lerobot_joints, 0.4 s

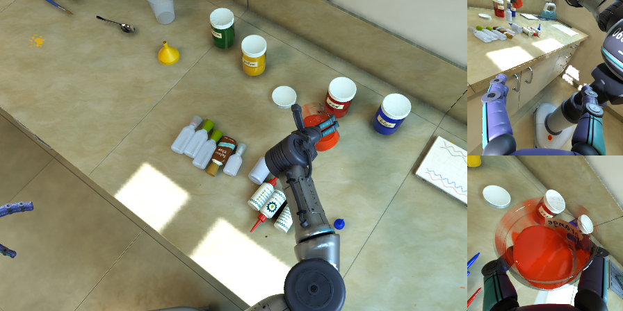R joints 122 74 54 82 -128 -53 110, 430 -504 133, 62 -53 -59, -16 -81 56, 49, tips 0 -29 95, 8 30 96, -8 33 97. L joints 132 39 17 103 29 -64 -28, 302 106 123, -20 -92 -33, -97 14 20, 83, tips 0 50 96, 8 -49 97, -8 -49 97. Torso joints 270. Camera 66 -311 840, 41 -2 -91, -13 -99 -4
{"right_j1.pos": 121.7, "right_j2.pos": 73.8, "right_j3.pos": 54.1, "right_j4.pos": 82.1, "right_j5.pos": -127.7, "right_j6.pos": -52.9, "right_j7.pos": 109.9, "right_grip.pos": 59, "right_thumb_x.pos": 0.0, "right_thumb_y.pos": -28.6, "right_thumb_z.pos": 94.5, "right_index_x.pos": 7.6, "right_index_y.pos": 30.2, "right_index_z.pos": 96.4, "right_middle_x.pos": -7.6, "right_middle_y.pos": 33.0, "right_middle_z.pos": 97.0, "left_j1.pos": 132.4, "left_j2.pos": 39.3, "left_j3.pos": 16.7, "left_j4.pos": 103.3, "left_j5.pos": 28.8, "left_j6.pos": -64.1, "left_j7.pos": -28.1, "left_grip.pos": 100, "left_thumb_x.pos": 0.0, "left_thumb_y.pos": 50.0, "left_thumb_z.pos": 96.0, "left_index_x.pos": 7.6, "left_index_y.pos": -49.4, "left_index_z.pos": 96.7, "left_middle_x.pos": -7.6, "left_middle_y.pos": -49.4, "left_middle_z.pos": 96.7, "t1.pos": 270.5}

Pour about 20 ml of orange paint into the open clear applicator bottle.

{"right_j1.pos": 111.5, "right_j2.pos": 63.8, "right_j3.pos": 49.4, "right_j4.pos": 56.1, "right_j5.pos": -124.1, "right_j6.pos": -40.6, "right_j7.pos": 100.1, "right_grip.pos": 41, "right_thumb_x.pos": 0.0, "right_thumb_y.pos": 12.2, "right_thumb_z.pos": 72.9, "right_index_x.pos": 7.6, "right_index_y.pos": -8.6, "right_index_z.pos": 81.6, "right_middle_x.pos": -7.6, "right_middle_y.pos": -5.8, "right_middle_z.pos": 84.2, "left_j1.pos": 132.4, "left_j2.pos": 39.4, "left_j3.pos": 16.6, "left_j4.pos": 103.3, "left_j5.pos": 28.7, "left_j6.pos": -64.1, "left_j7.pos": -28.1, "left_grip.pos": 100, "left_thumb_x.pos": 0.0, "left_thumb_y.pos": 50.0, "left_thumb_z.pos": 96.0, "left_index_x.pos": 7.6, "left_index_y.pos": -49.4, "left_index_z.pos": 96.7, "left_middle_x.pos": -7.6, "left_middle_y.pos": -49.4, "left_middle_z.pos": 96.7, "t1.pos": 270.5}
